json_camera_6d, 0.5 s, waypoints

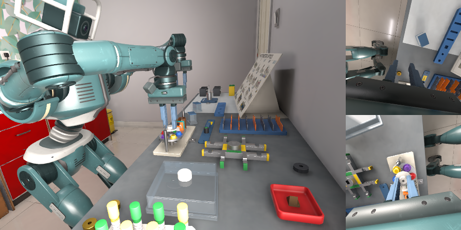R -9 29 627, 8 95 29, -95 -1 30, 19. L 39 -141 954, 8 95 29, 95 2 -31, 30. Base. Camera 290, -8 -95 -29
{"right": {"position": [-0.009, 0.029, 0.627], "rotation": [-0.288, 0.301, -0.909, -0.954, -0.006, 0.300], "gripper": 0.019}, "left": {"position": [0.039, -0.141, 0.954], "rotation": [0.301, -0.299, 0.905, 0.950, 0.018, -0.311], "gripper": 0.030}, "base": [0.000, 0.000, 0.000]}

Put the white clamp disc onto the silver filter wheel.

{"right": {"position": [-0.008, 0.043, 0.631], "rotation": [-0.289, 0.301, -0.909, -0.954, -0.006, 0.301], "gripper": 0.014}, "left": {"position": [0.039, -0.141, 0.954], "rotation": [0.302, -0.299, 0.905, 0.950, 0.018, -0.311], "gripper": 0.030}, "base": [0.000, 0.000, 0.000]}
